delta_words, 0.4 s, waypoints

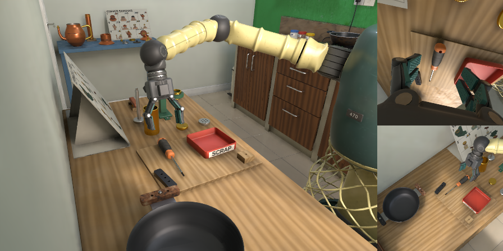R -75 427 829, 16 93 -32, 91 -2 42, 90. Base. Camera 531, 0 46 89, 100 0 0

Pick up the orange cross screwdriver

R right 2 down 3 near 2 tipaway 0 B500500500
